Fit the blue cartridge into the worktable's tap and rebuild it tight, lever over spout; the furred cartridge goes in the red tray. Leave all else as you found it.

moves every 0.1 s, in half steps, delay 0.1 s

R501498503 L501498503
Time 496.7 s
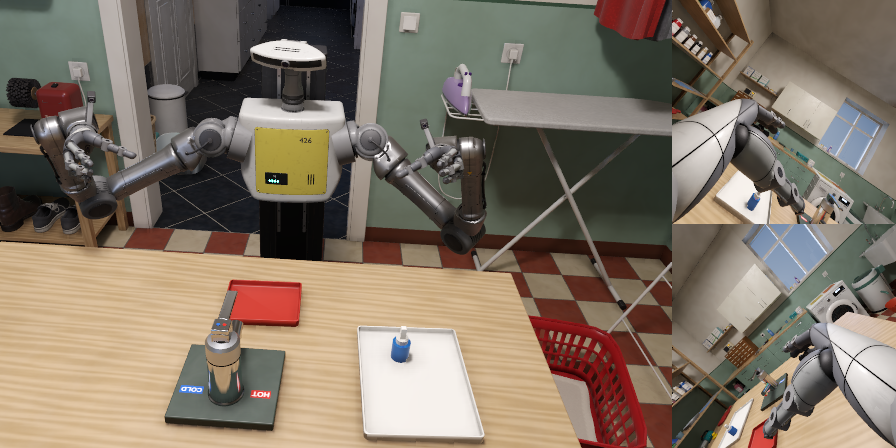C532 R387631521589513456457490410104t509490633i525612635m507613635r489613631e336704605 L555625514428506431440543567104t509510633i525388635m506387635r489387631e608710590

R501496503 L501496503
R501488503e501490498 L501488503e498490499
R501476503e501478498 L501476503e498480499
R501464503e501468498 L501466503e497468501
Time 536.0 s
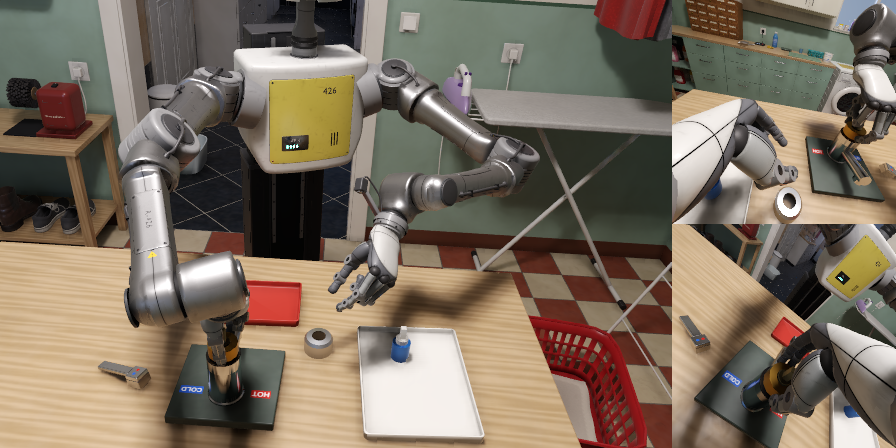C532 R465659413500600500496500600046t513519634i525580636m507581636r489543571e434595462 L512654441432571479471500596021t514475634i516424636m507453580r489457571e607626531

R502498505500436500500t502527494i499487497m500487496r500501497
R502498505500408500500t505543485i498478494m499479492r500500497
R502496505499392502500t505544484i498478494m499479492r500500497e533446509
R502496505499386502500t504542485i497478494m499479493r500500497
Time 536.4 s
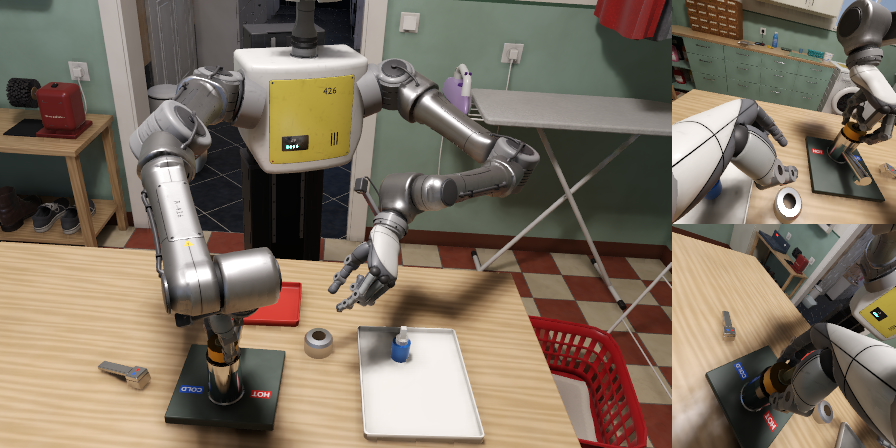C532 R465659413501600500449500586041t514522634i526578635m506579635r489544569e439592463 L512654441432571479471500596021t514475634i516424636m507453580r489457571e607626531

R501496507500384500500t503537488i497480495m500481494r500500497
R499496506500382500500t502530491i498484496m500485495r500500497
R501496507500382500500t501523495i498488498m500489497r500501497
R501496507500384500500t501516497i498492499m500492499r500501497e465436523
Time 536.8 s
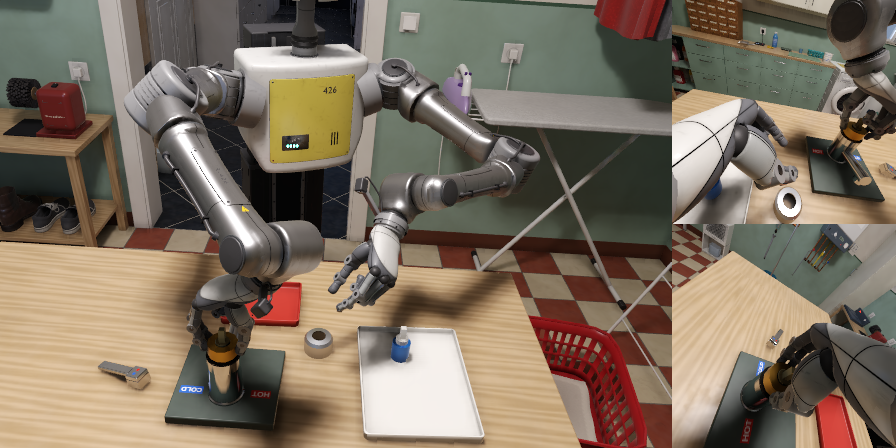C532 R465659413500600500402500520041t514521634i526578635m507579635r489544565e438576466 L512654441432571479471500596021t514475634i516424636m507453580r489457571e607626531

R499496506500384500500t500512498i498494499m500494499r500501497
R498496508500384500500t500509499i499495499m500495499r500501497
R498498508500384500500t500507499i499496499m500497499
R498498508500384500500t500509499i499495499m500496499r500501500
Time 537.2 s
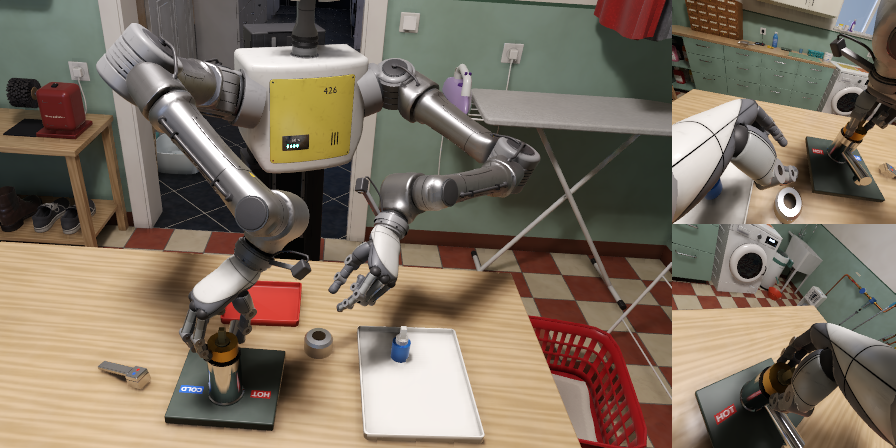C532 R465659413500600500419500442043t514520634i526579636m507580636r489545561e427564471 L512654441432571479471500596021t514475634i516424636m507453580r489457571e607626531

R499498506501382498500t501514497i499492498m500493498r500501500e404490530
R499498506501382498500t501521496i499488498m500489497
R499498506499386497500t502524494i498485497m500487496
R499498506501398498500t502526494i498484497m500486496
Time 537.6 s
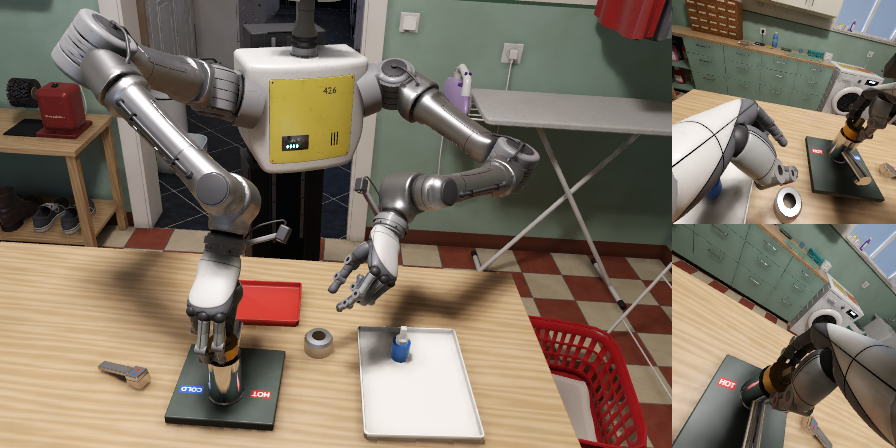C532 R465659414499600500489500401042t514522634i526580635m507580635r489546561e408561477 L512654442432571479471500596021t514475634i516424636m507453580r489457571e607626531

R499498506502410496500t501524494
R499498506502426496500t501522495i498485497m500487496
R499498506499454497500t501520495i498487497m500488496
Rt500518496i498488498m500489497r500500499
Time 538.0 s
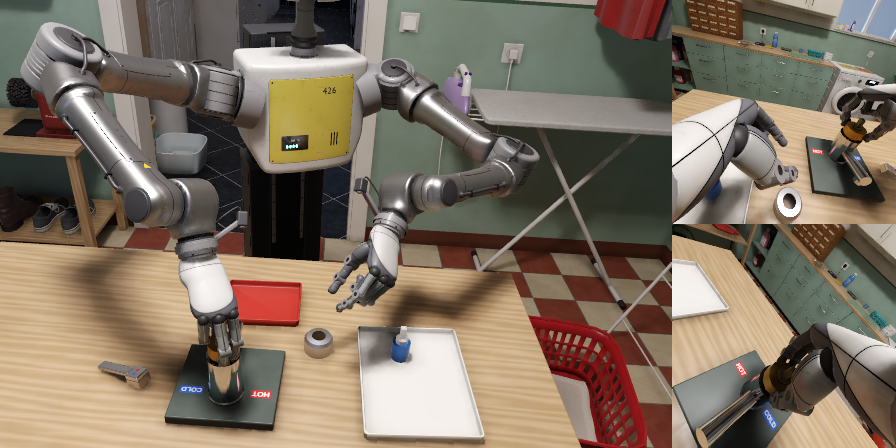C532 R465659414499600500546501411042t514523634i526580636m507580635r489546561e391568482 L512655441433571479470500596021t514475634i516424636m507453580r489457571e607626531

Rt500517496i498487498
R500498504t500517496
Rt500517496
Rt500517496
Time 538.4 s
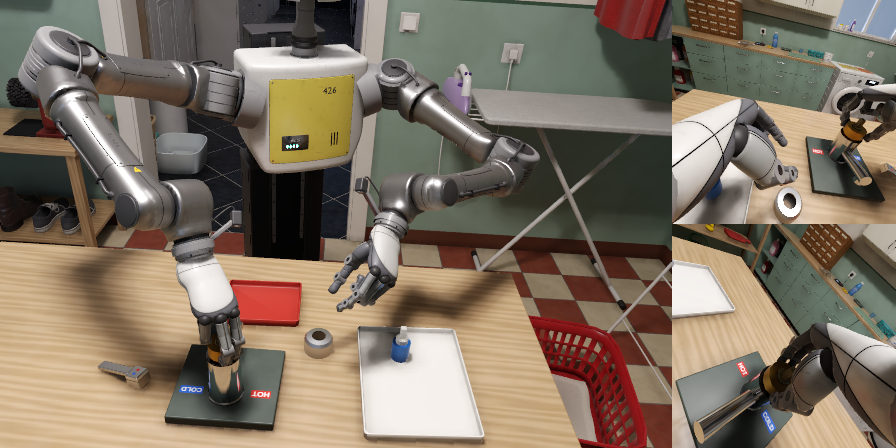C532 R465659414499600500549500413042t514522634i526580636m507580635r489546560e389570482 L512654441432571479471500596021t514475634i516424636m507453580r489457571e607626531

R501498503500500500500t500516497i498488498
Rt500516497
Rt500517497m500490498
R500498504t500517497
R501498503t500517496
Rt500517496
Rt500517496
Rt500518496
Rt500516497i499490498m500492498
R500498504t500507499i499496499m500496499
R499498506500502500500t500499500i500501500m500501500
R498498508500508500500
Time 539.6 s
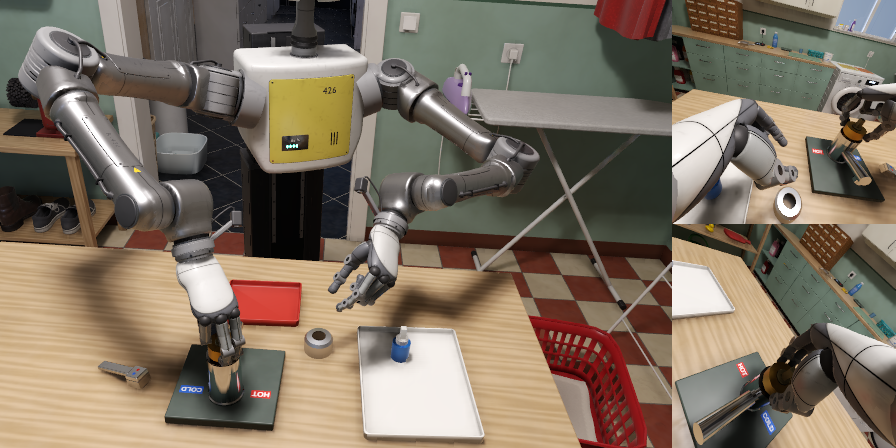C532 R465659413500600500549500413043t514521634i526580636m506580636r489546560e390570482 L512654441432571479471500596021t514475634i516424636m507453580r489457571e607626531

R499498506500514500500t500499500
R502498505502530501500t500499500i499500500m500499500
R502498505502550501500t500498500i499501500m500501500
R502496505500576500500t499495500i499505500m500505500r500499502
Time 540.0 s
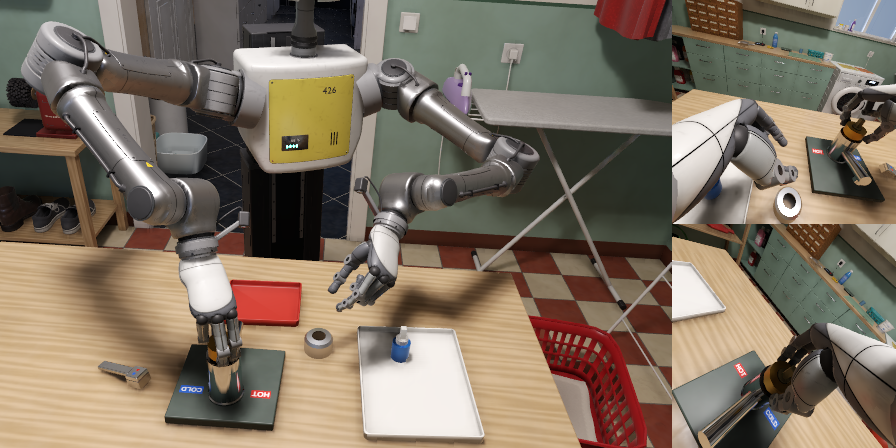C532 R465659414500600501535501406047t514520634i526583636m506583636r489546560e392568482 L512654441433571479470500596021t514475634i516424636m507453580r489457571e607626531

R501496503499600502500i500505499m500505499r500499505e591470470
R502496501499614502500r500498508
R504496500498618504500i500500499m500501500r500498507
R504498502498618504500i500499500m500499500r500499505e617508462
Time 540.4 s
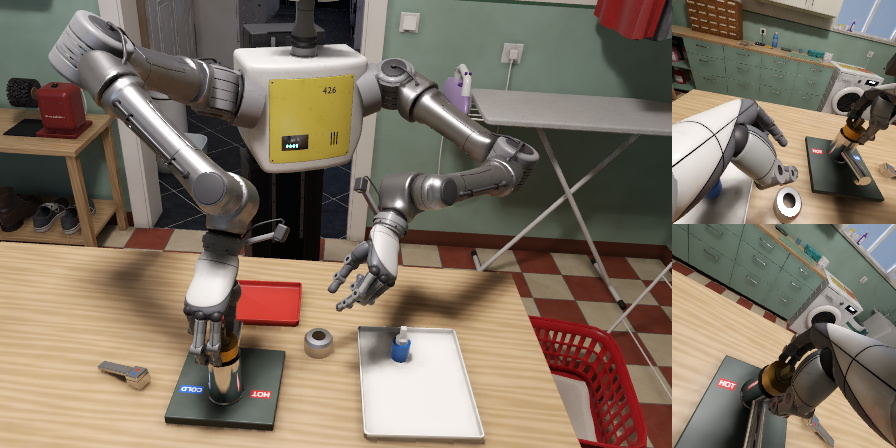C532 R465659414502600501465501406057t513515634i525588635m506588635r489544566e406562477 L512654442432571479471500596021t514475634i516424636m507453580r489457571e607626531

R503498504501616503500r500499503
R503496504501616503500r500500502
R503498504501616503500i500499500
R503498504501618503500r500500501
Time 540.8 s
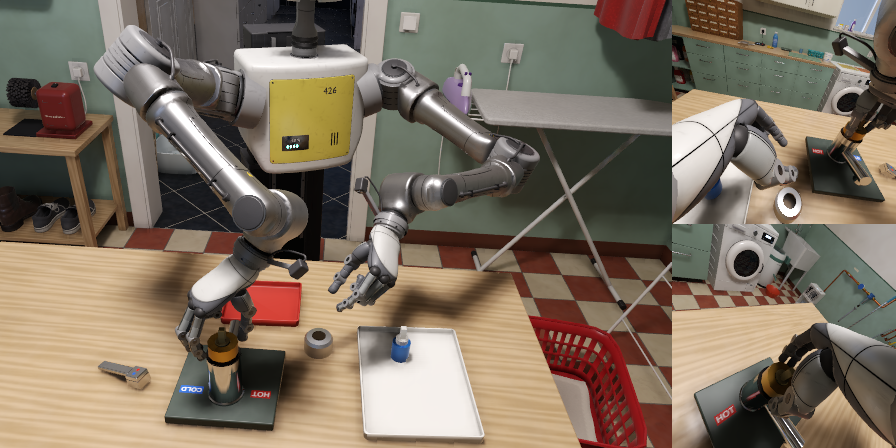C532 R465658414501600500407501462056t513515634i525587635m506587635r489543571e426565471 L512654441433571479471500596021t514475634i516424636m507453580r489457571e607626531

R503498504500618500500
R504498502500616500500
R501500503500616500500e543578478
R499500502500616500500
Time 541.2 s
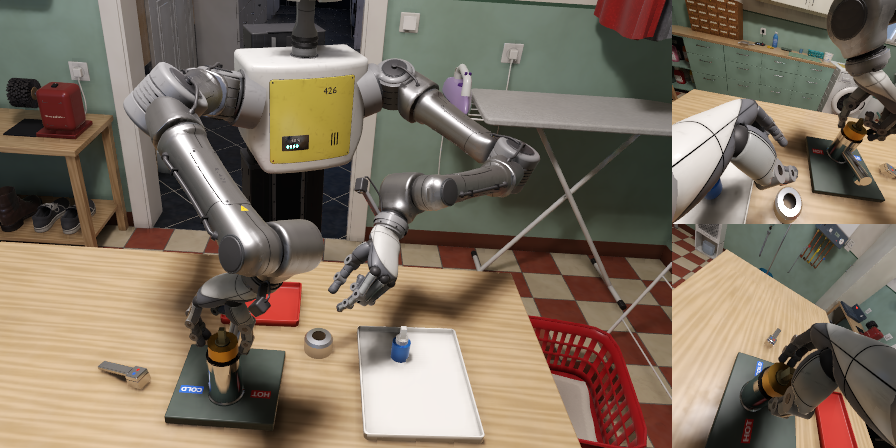C532 R465658413500600500410500543055t513515634i525586635m506587635r489543571e437577466 L512654441433571479470500596021t514475634i516424636m507453580r489457571e607626531

R499498502500616500500
R498498504501616498500
R498500504501614498500
R498498504501582498500
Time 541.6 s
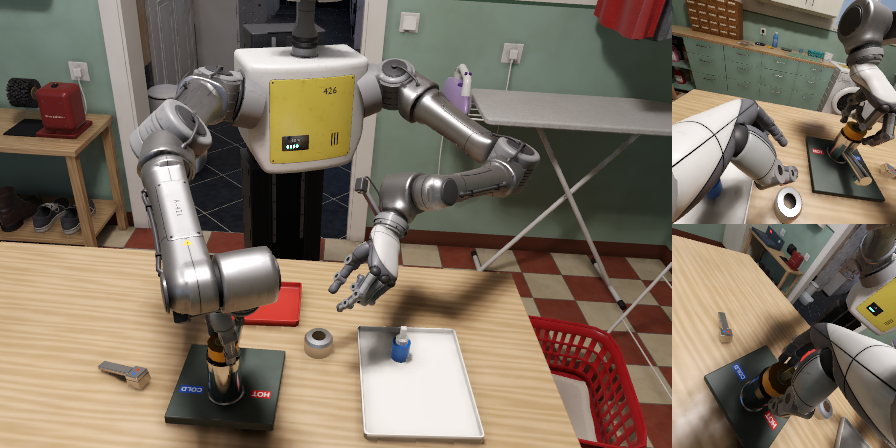C532 R465658413499600500471500596055t513515634i525586635m506587635r489543571e439591463 L512654441433571479470500596021t514475634i516424636m507453580r489457571e607626531

R498498504501538498500
hold
R502498505498502499500
hold
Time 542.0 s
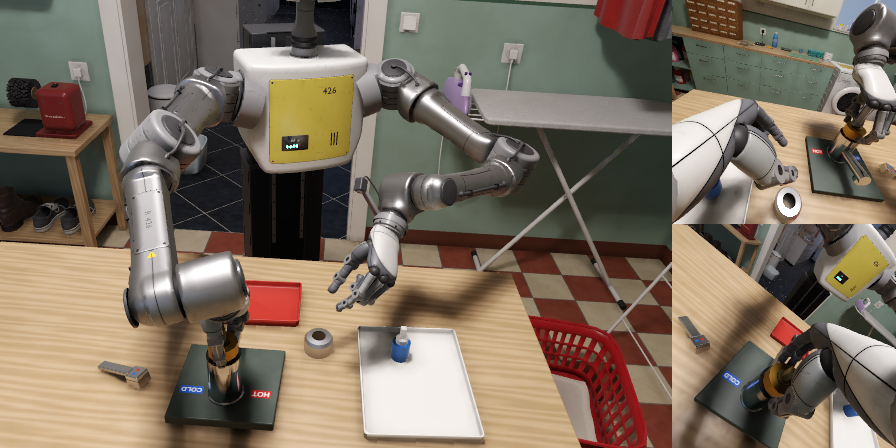C532 R465659413500600501497499600055t513515634i525586635m506587635r489543571e434596462 L512654442433571479471500596021t514475634i516424636m507453580r489457571e607626531

R497498505500500500500
R499498506
Rt500501500m500499500
Rt501504500i500496500m500496500
Rt501505500i500495500m500495500
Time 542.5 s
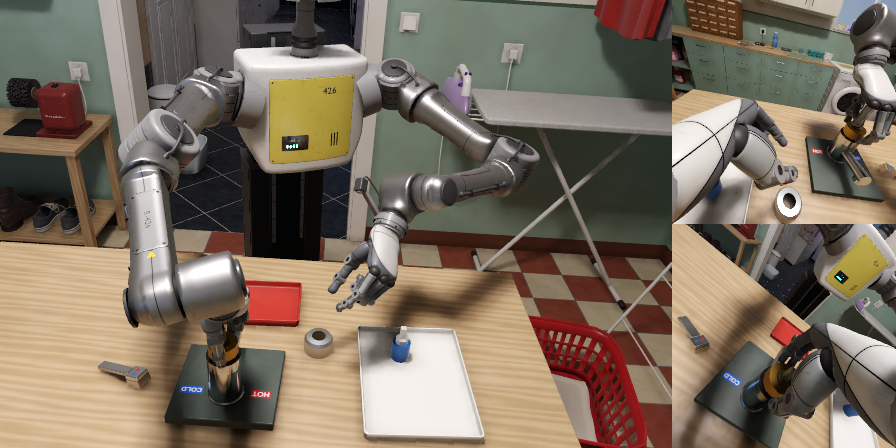C532 R465659413500600501498499600055t513515634i525586635m506587635r489543571e434596462 L512654441433571479471500596021t514475634i516424636m507453580r489457571e607626531

R500498504500498500500t501505500m500495500
R500498504500494500500t501504500i500496500m500495500
R500498504498474499500t501504500i500496500
R500496504498444499500t501512498i500495499m500494498r500500499
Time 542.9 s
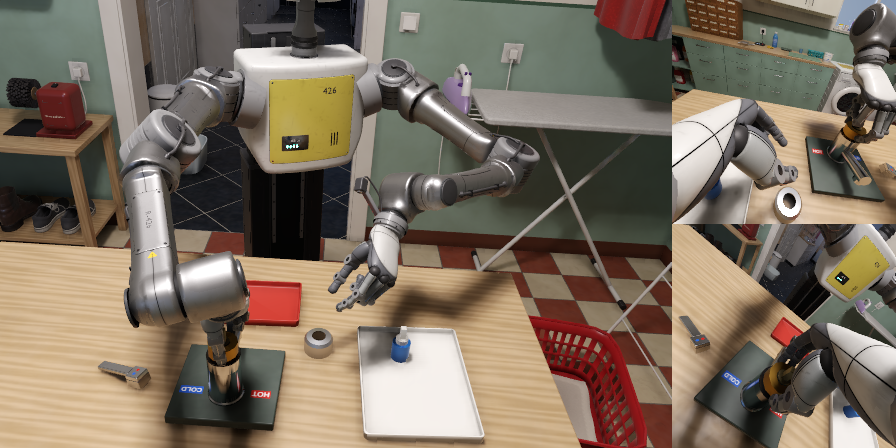C532 R465659413500600501496499600046t513520634i525581635m506581636r489543571e434596462 L512654441433571479471500596021t514475634i516424636m507453580r489457571e607626531

R502496505499416502500t503530492i499486497m500485495r500500497
R502496505499396502500t505546482i498478494m500477491
R501496507499386502500t505544483m500478492r500500497e524434511
R501496507500384500500t505543484i497478495m499477492r500500497
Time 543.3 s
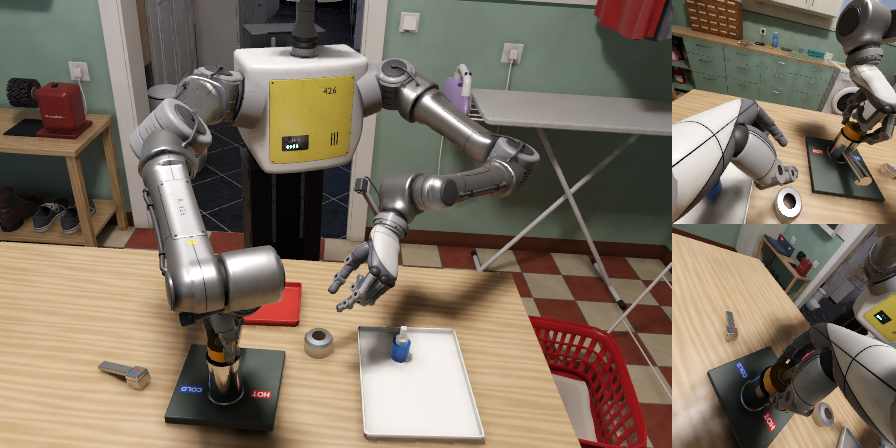C532 R465659413500600500445500584041t514522634i526579635m506580635r489543569e439589463 L512655441432571479471500596021t514475634i516424636m507453580r489457571e607626531

R499496506500384500500t504538487i497481496m499480494r500500497
R499496506500384500500t503531491i497485497m500484495r500500497
R499496506499384502500t502523494i498489498m501488497r500501497
R499496506499384502500t501517497i499493499m501492498r500501497
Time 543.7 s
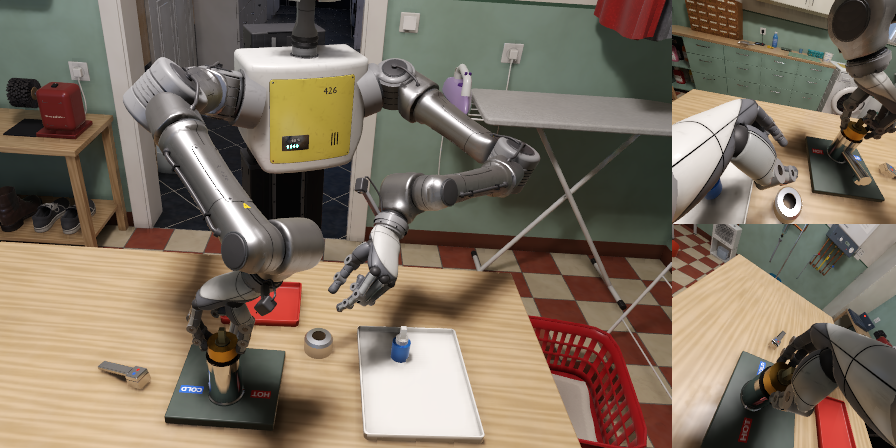C532 R465659413501600500401501516041t514522634i526579635m506579635r489543565e436574467 L512654441432571479471500596021t514475634i516424636m507453580r489457571e607626531

R499496506500384500500t501512498i499495499m500494498r500501497e440452525
R499498506501384498500t500509499i499497500m500495499
R498498508501384498500t500507499m500496499r500501499
R497498507500384500500t501510498i499496499m500494498r500502499e407486529
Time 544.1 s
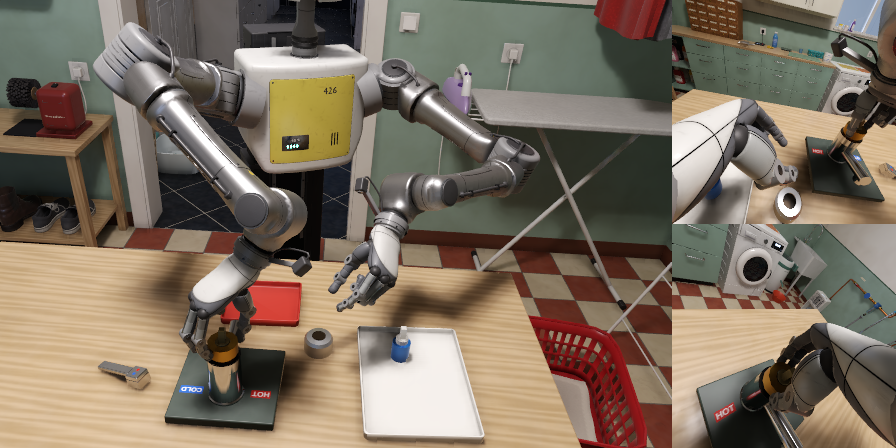C532 R465658413500600500422500438043t514521634i526580635m507580635r489545562e423563472 L512654441432571479471500596021t514475634i516424636m507453580r489457571e607626531

R497498505501384498500t501515497i498492498m500491497e401498531
R499498506501386498500t501519496i498490498m500490497
R497498505499394497500t502526493i498485497m500485496
R499498506500408496500t503531491i498483496m499483495
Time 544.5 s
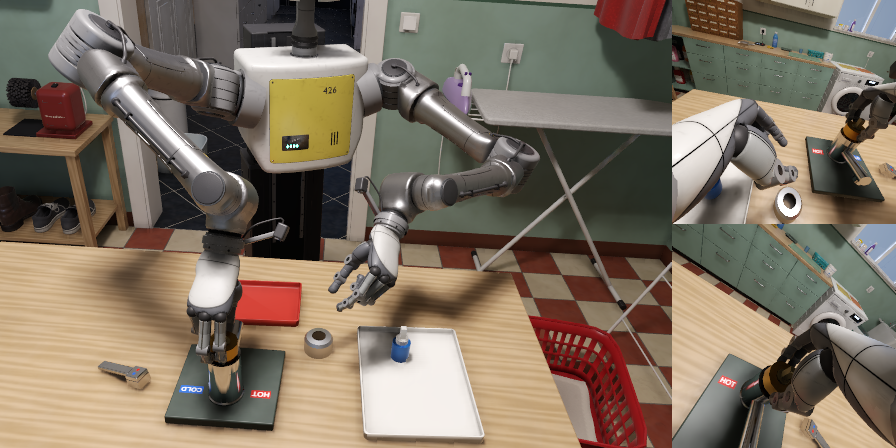C532 R465658414499600501493501400042t514522634i526581635m507580635r489546561e404562478 L512654441432571479471500596021t514475634i516424636m507453580r489457571e607626531

R499498506502420496500t502529492
R500498504500446496500t502527493
R498498504499476497500t502525493i498484497m501484495
Rt502523494i498487497m501487496
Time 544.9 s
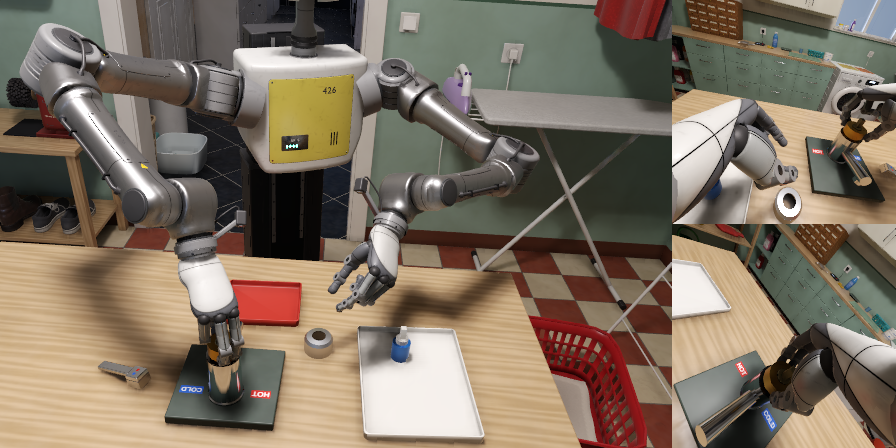C532 R465658414499600500547500412041t514523634i526580635m506580635r489547561e390569482 L512654441433571479470500596021t514475634i516424636m507453580r489457571e607626531

R500498504t501519496i498488498m500488497
R501498503500500500500t501517496i498489498m500489497
Rt501517496
Rt501518496
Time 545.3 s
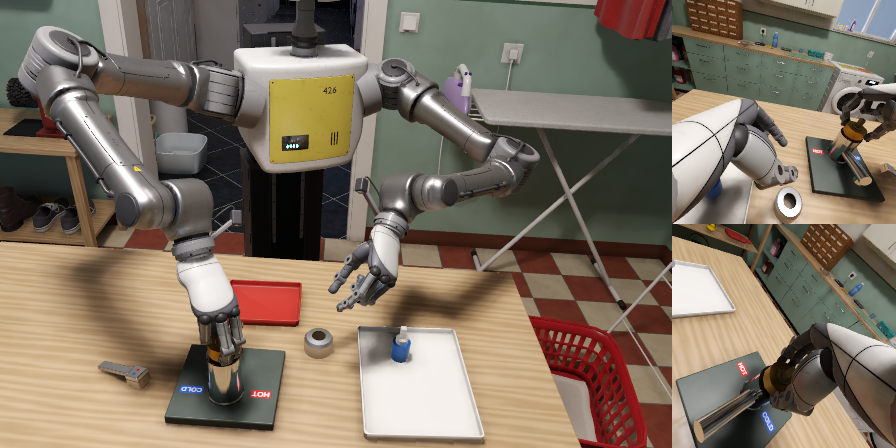C532 R465658414499600499550500413042t514523634i526581635m506580635r489547561e389570482 L512654441432571479471500596021t514475634i516424636m507453580r489457571e607626531

Rt501518496
R501498503500500500500t501518496
Rt501518496
Rt501518496
Rt501518496
Rt501518496
Rt500510498i499494499m500494498
R500498504501504498500t500501500i500499500m500499500
R499498506502508496500t500499500i500501500m500501500
R499498506501512498500
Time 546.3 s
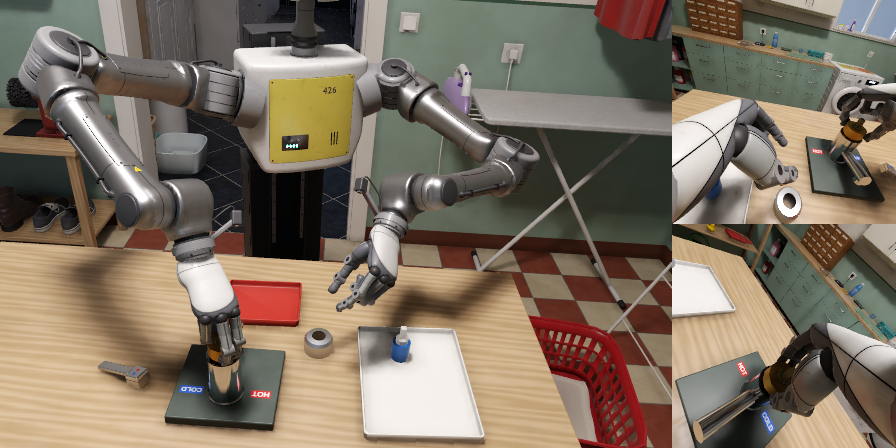C532 R465658414499600500549500413043t514521634i526581635m507581635r489547561e389570482 L512654441432571479471500596021t514475634i516424636m507453580r489457571e607626531

R500498504500524500500t500499500i500501500m500501500
R502498505501544503500
R502498505501568503500t499496500i499504500m500504500
R503496504499594502500t499495500i499505500m500504500r500498505
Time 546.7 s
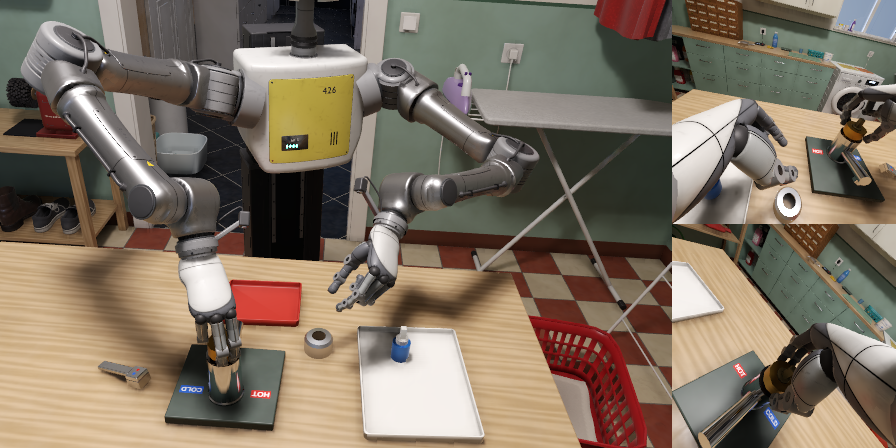C532 R465659414500600501533501405047t514520634i526584635m507584636r489547561e393567481 L512654441433571479471500596021t514475634i516424636m507453580r489457571e607626531

R502494501499610502500m500504499r500497507e605474465
R502494501499616502500i500501500m500501500r500497507
R504496502498616504500i500498500m500499500r500499505
R503498504500616504500r500500504
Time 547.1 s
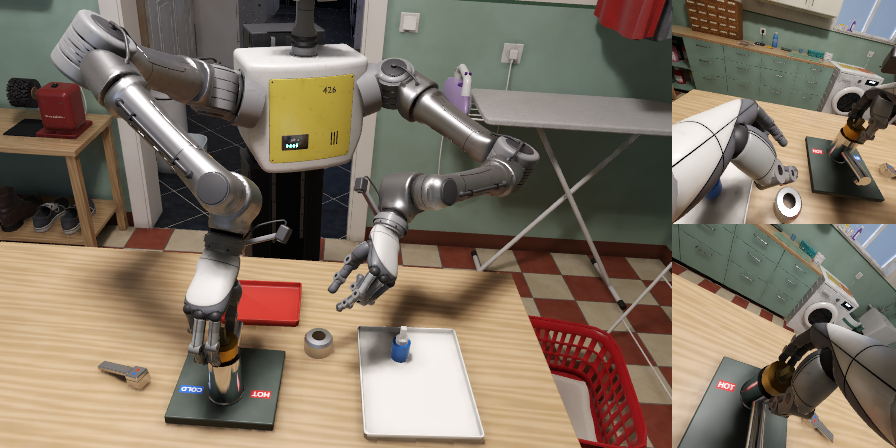C532 R465658414501600501462501408056t513516634i525588635m507588635r489543567e410561476 L512654441432571479471500596021t514475634i516424636m507453580r489457571e607626531

R503498504501616503500
R503498504501618503500e594544469
R503500504501618503500
R504498502500616500500
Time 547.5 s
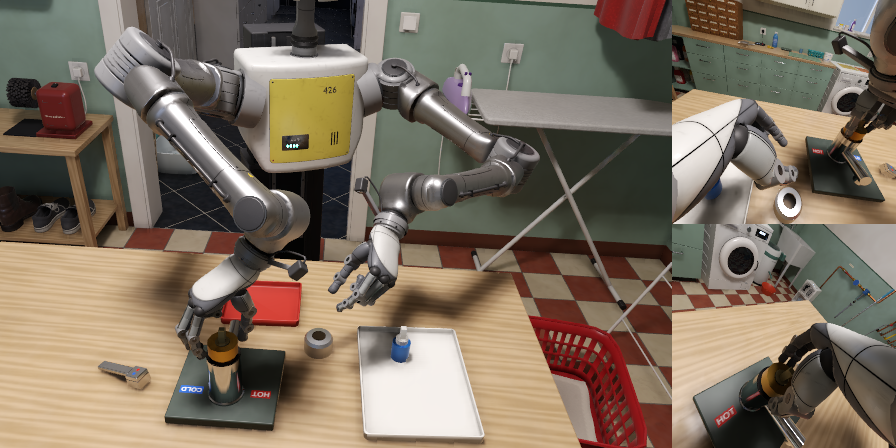C532 R465658414500600500406500467055t513515634i525586636m507586636r489543571e429566470 L512654441433571479470500596021t514475634i516424636m507453580r489457571e607626531

R501500503500616500500
R501500503500616500500
R501500503503614499500
R501498503501614498500
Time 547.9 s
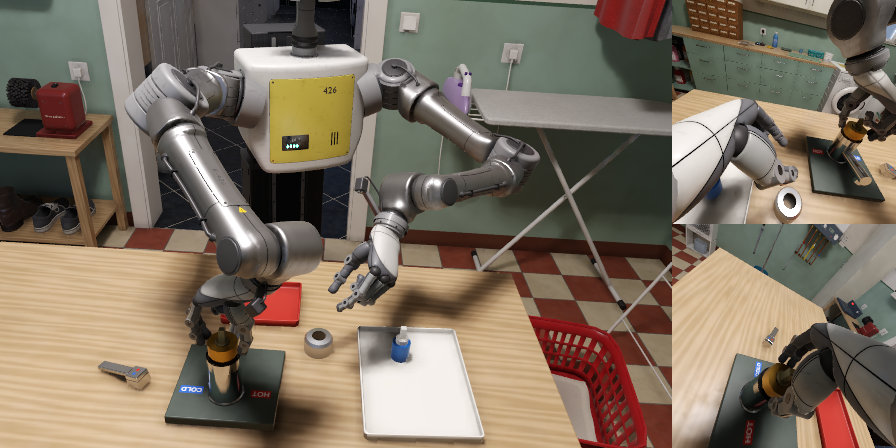C532 R465658413499600499412500547055t513515634i525586636m507586636r489543571e439580465 L512654441433571479470500596021t514475634i516424636m507453580r489457571e607626531

R501500503501616498500
R498500504501616498500
R498498504501596498500
R497496505501552498500
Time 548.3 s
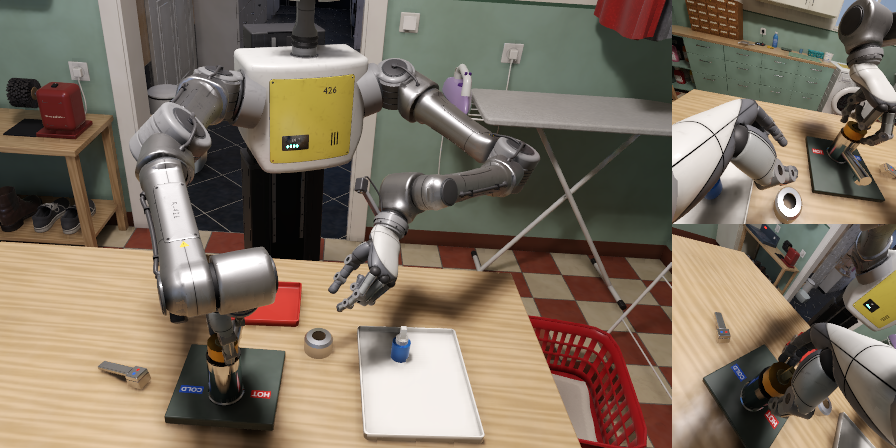C532 R465658413499600500475500597055t513515634i525586636m507586636r489543571e437594462 L512654441433571479470500596021t514475634i516424636m507453580r489457571e607626531

R500496504499516497500
R502498505
hold
R500498504500500500500
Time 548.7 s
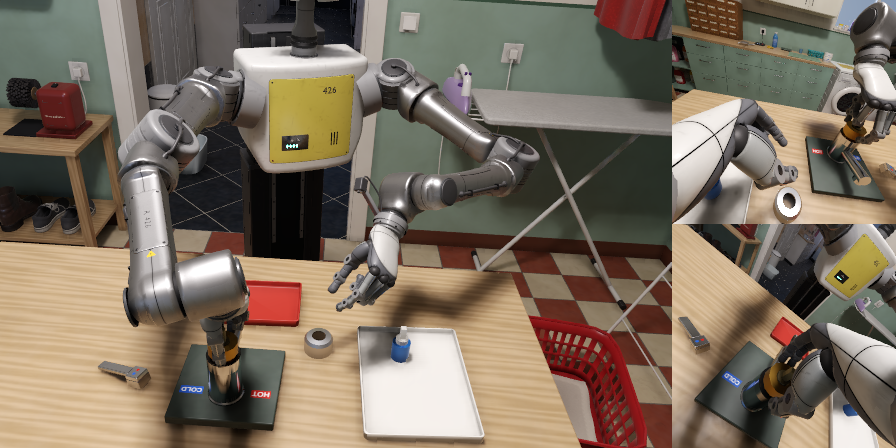C532 R465658413500600500498500600055t513515634i525586636m507586636r489543571e434596462 L512654442432571479471500596021t514475634i516424636m507453580r489457571e607626531

hold
hold
Rt500503500i500497500m500496500
Rt501505500i500495500m500495500
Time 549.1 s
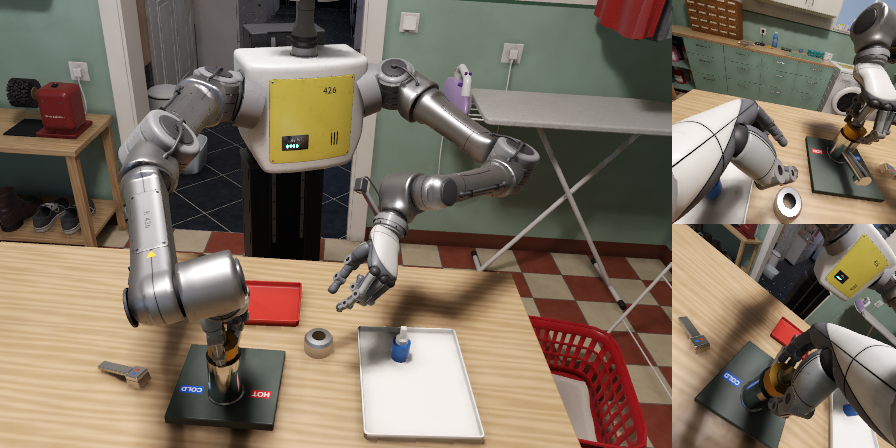C532 R465658413500600500498500600055t513515634i525586636m507586636r489543571e434596462 L512654441433571479471500596021t514475634i516424636m507453580r489457571e607626531

R500498504500496500500i500495500m500495500
R500498504500490500500t501504500i500495500m500495500
R502498505500464500500t501504500i500496500m500499500
R501498507498436499500t500507499i500496499m500496498e540480499
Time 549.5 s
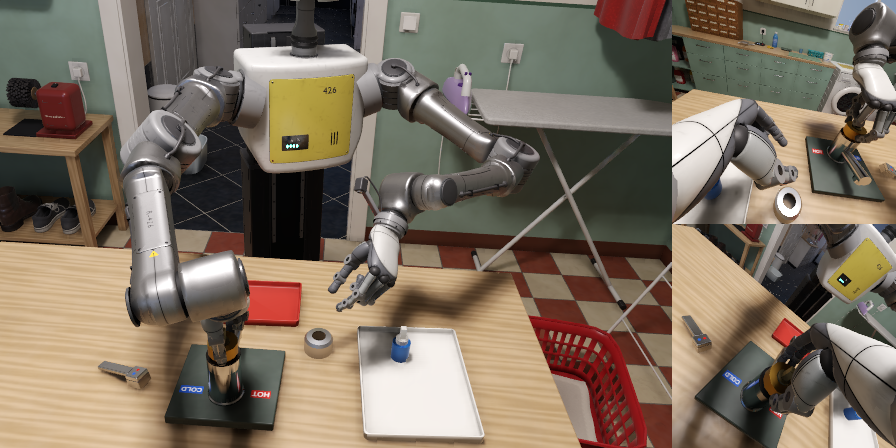C532 R465658413500600500492500600045t514520634i526581636m507581636r489543571e434596462 L512654441433571479471500596021t514475634i516424636m507453580r489457571e607626531

R502496505498410499500t502526493i499487497m500486495r500500498
R502494505499392502500t504543484i498479494m500479492r500500497
R502494505499384502500t505546482i497477494m499477492r500500497
R499494506499384502500t505545483i497477494m499477492r500500497
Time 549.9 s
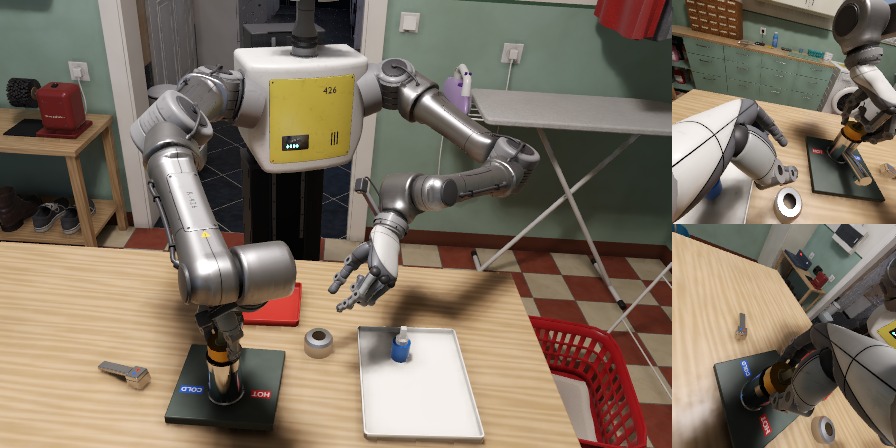C532 R465659413501600500440500580041t514522634i526579635m507580635r489544569e439588463 L512655441432571479471500596021t514475634i516424636m507453580r489457571e607626531

R498494508500384500500t504540486i497479495m499479493r500500497
R499494506500384500500t503534489i498483496m501483495r500500497e477434520
R499494506499384502500t502526493i498488498m501488497r500501497
R499494506499384502500t501518496i499492498m501492498r500501497
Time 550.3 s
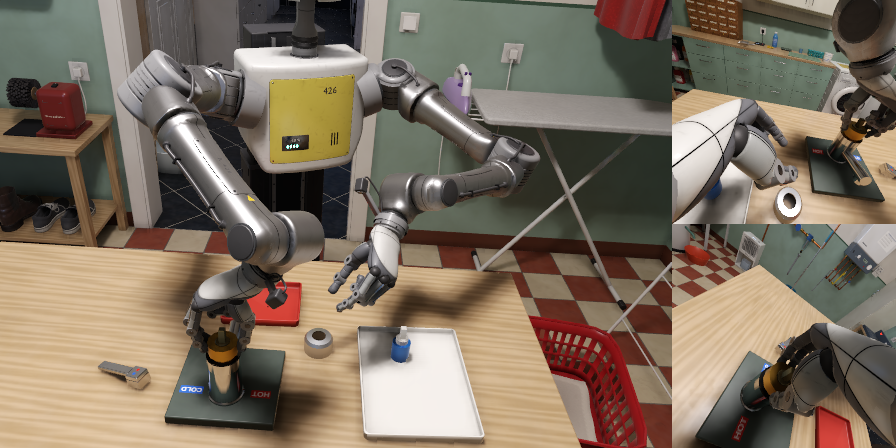C532 R465658413501600500400501500041t514522634i526579635m506579635r489544565e435573467 L512655441432571479471500596021t514475634i516424636m507453580r489457571e607626531

R499494506500384500500t500513498i499494499m500494499r500501497
R497494505500384500500t500509498i499495499m500495499r500501497
R497494507500384500500t500507499i499496500m500496499e414476528
R498494508500384500500t500509499m500495499r500501499e406486531
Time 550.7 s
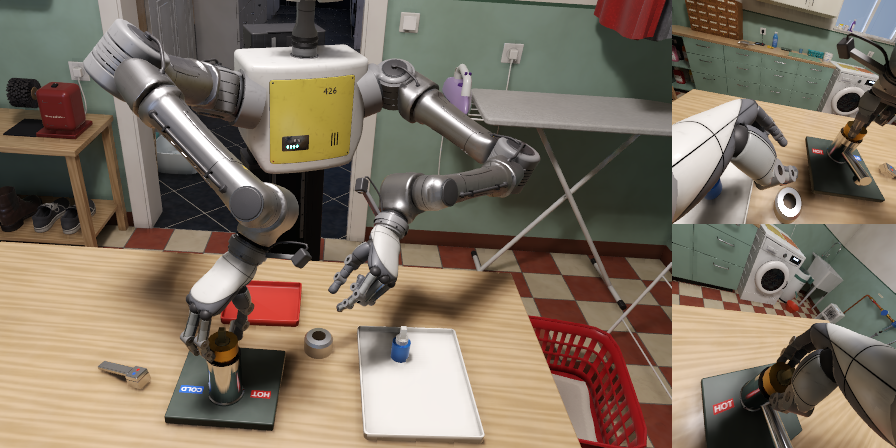C532 R465658413500600500433500426043t514521634i526580635m507580636r489545561e422563472 L512654441432571479471500596021t514475634i516424636m507453580r489457571e607626531

R499494506501384498500t501515498i499492499m500493498e399502532
R497494505499386497500t501522495i498487497m500488496
R497496505499398497500t501520495
R499496506502410496500t501517496i498489498m500489497r500501500
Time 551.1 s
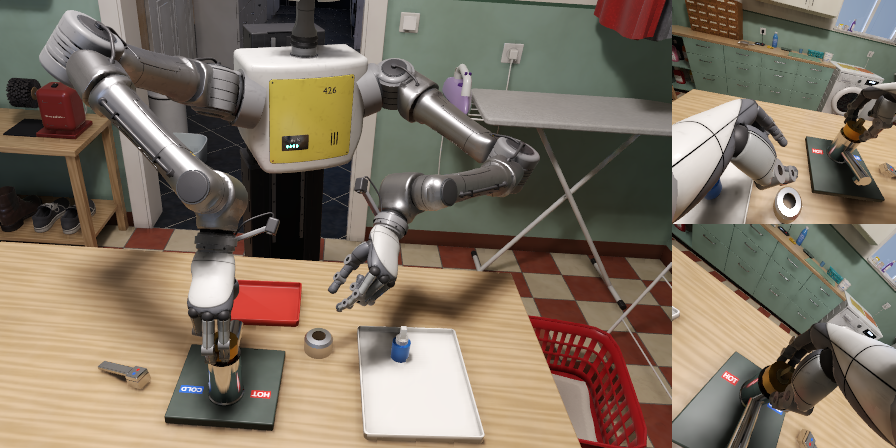C532 R465658414499600500508500400042t514523634i526581636m507581636r489546561e402562479 L512654441432571479471500596021t514475634i516424636m507453580r489457571e607626531

R500494504502424496500t501515497i498488498
R500494504499454497500t501516497i498487498m500488497
R500494504t501518496m500487496
R500494504499498497500t501518496
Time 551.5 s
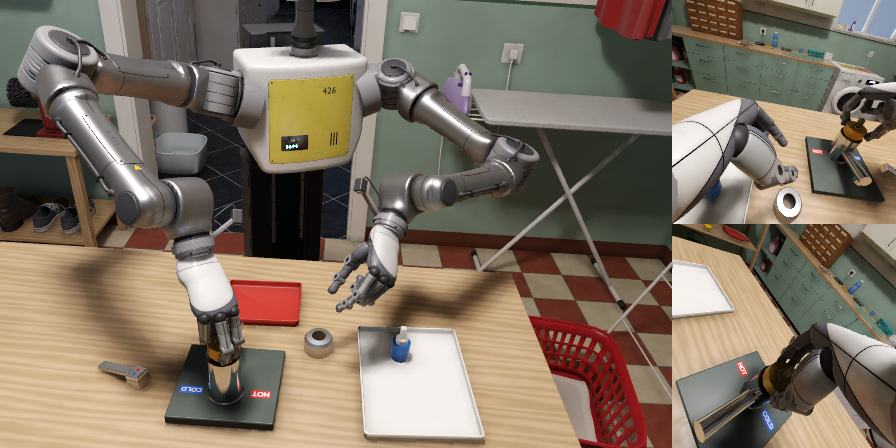C532 R465658414499600500549501413042t514523634i526581636m507581636r489547561e390569482 L512654441433571479470500596021t514475634i516424636m507453580r489457571e607626531

Rt501517496m500488497
R500494504t501517496
Rt500512498i499491498m500492498
R500498504t500503500i500497500m500498500
R500500504500504500500t500499500i500501500m500501500
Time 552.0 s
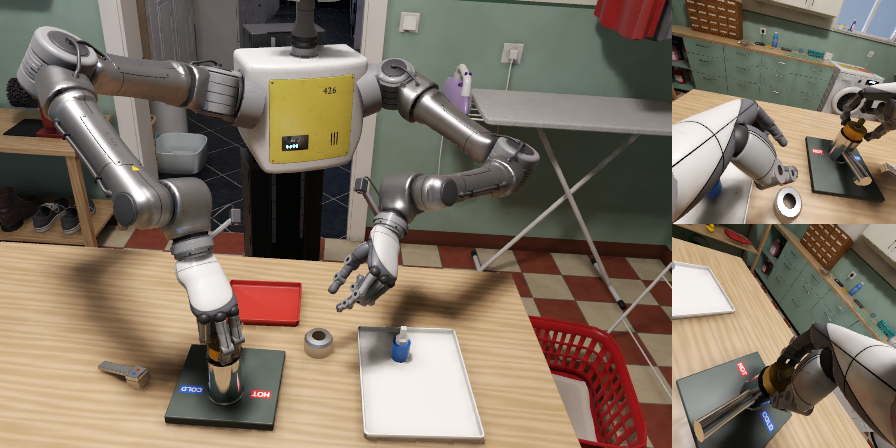C532 R465658414500600500549500413042t514523634i526581636m507581636r489547561e389570483 L512654441433571479471500596021t514475634i516424636m507453580r489457571e607626531

R500500504500510500500
R500500504500516500500t500499500i499501500
R503498504500520500500t500499500m500500499
R503498504500530500500t499497500i500502500m500503500e523494489
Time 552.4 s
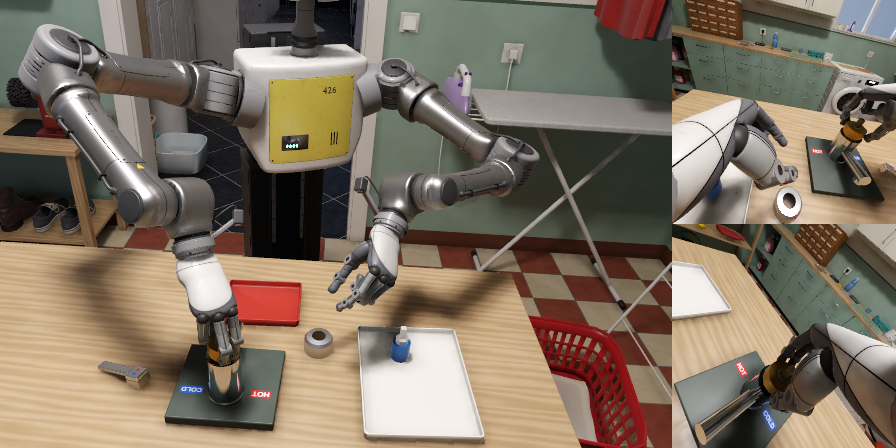C532 R465658414500600500544500410046t514521634i526584636m507583636r489547561e390569482 L512654442433571479471500596021t514475634i516424636m507453580r489457571e607626531

R502498505502556501500t499494500i500505500m500505500r500498503e535496481
R503498504500584500500i500504499m500505500r500497507
R504496502499604502500i499501500m500501500r500497507
R504494500498612504500i500499500r500499506
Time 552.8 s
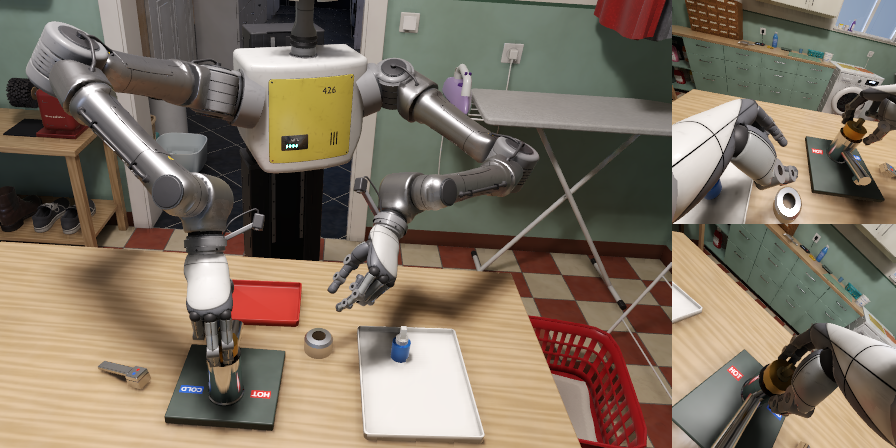C532 R465659414501600501508501400055t513516634i526588636m507588636r489545564e396567480 L512654442433571479471500596021t514475634i516424636m507453580r489457571e607626531

R504496502498616504500r500500504
R504498502499616502500r500500503e614512461
R503498504501618503500
R503496504501616503500
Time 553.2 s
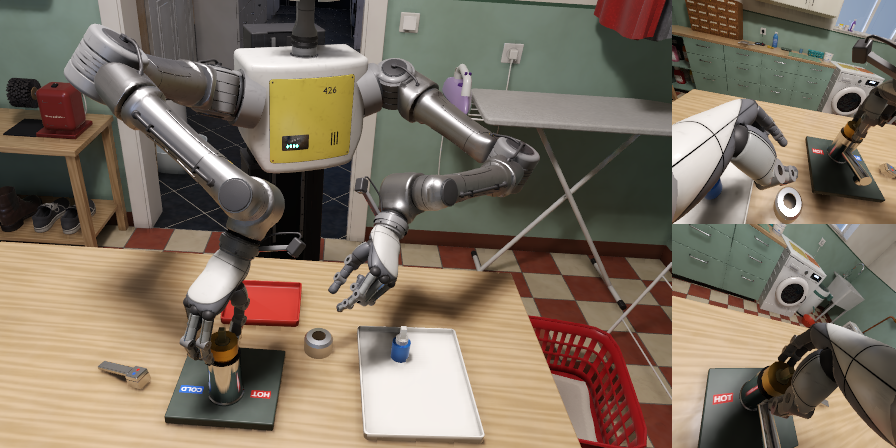C532 R465658414501600500433501426056t513515634i526587636m507587636r489543570e416566472 L512654441432571479470500596021t514475634i516424636m507453580r489457571e607626531

R503498504501616503500
R503498504502616501500e579556473
R503500504502616501500
R502498501500612500500
